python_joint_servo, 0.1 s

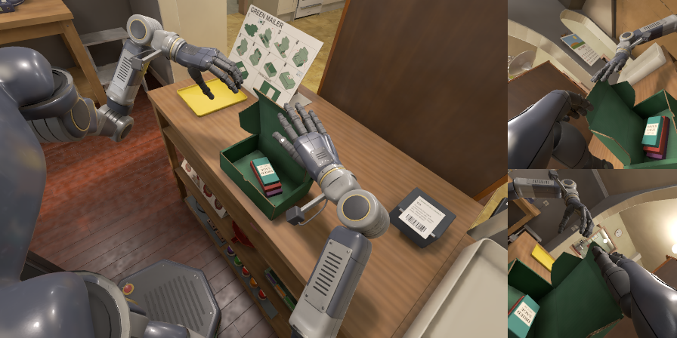R joints 38 57 -55 89 106 -60 -62, 523 -15 1062, 30 61 -73, -1 77 64, 30, tips 56 104 74, 26 141 100, 5 157 97, -18 149 91, -40 123 85. L joints 66 50 -35 111 97 -84 -37, 443 226 1109, 45 -40 -80, -39 72 -57, 85, tips 15 3 124, 21 -97 126, 4 -97 125, -13 -98 121, -27 -94 107. Torso joints 546. Base. Camera 204 -292 1485, 37 51 -77, 86 -51 7
right.servo_j([0.669, 0.989, -0.964, 1.554, 1.852, -1.042, -1.081])
right.gripper.move(0.030)
right.move_thumb(0.056, 0.104, 0.074)
right.move_index(0.026, 0.141, 0.100)
right.move_middle(0.005, 0.157, 0.097)
right.move_ring(-0.018, 0.149, 0.091)
right.move_little(-0.040, 0.123, 0.085)
left.servo_j([1.160, 0.867, -0.608, 1.931, 1.697, -1.465, -0.653])
left.gripper.move(0.085)
left.move_thumb(0.015, 0.003, 0.124)
left.move_index(0.021, -0.097, 0.126)
left.move_middle(0.004, -0.097, 0.125)
left.move_ring(-0.013, -0.098, 0.121)
left.move_little(-0.027, -0.094, 0.107)
torso.move(0.546)
base.move(0.000, 0.000, 0.000)

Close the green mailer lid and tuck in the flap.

right.servo_j([0.709, 0.945, -0.999, 1.583, 1.803, -1.053, -1.104])
right.gripper.move(0.028)
right.move_index(0.027, 0.144, 0.096)
right.move_middle(0.004, 0.153, 0.102)
right.move_ring(-0.017, 0.145, 0.097)
left.servo_j([1.158, 0.871, -0.607, 1.930, 1.698, -1.464, -0.650])
left.move_index(0.021, -0.097, 0.125)
left.move_little(-0.027, -0.098, 0.106)
